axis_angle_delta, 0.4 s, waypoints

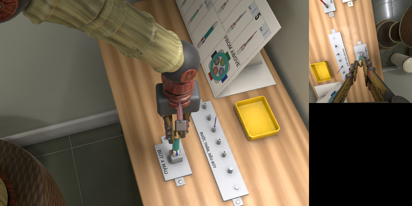R 463 221 156, -1 0 -100, -99 -11 1, 16. Base. Camera 453 -319 1127, -4 54 -84, 100 2 -3

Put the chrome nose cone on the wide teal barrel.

position: 0.0 0.0 -0.1; rotation: -0.01 0.00 -1.00 51.1; gripper: 0.0
base: 0.0 0.0 0.0
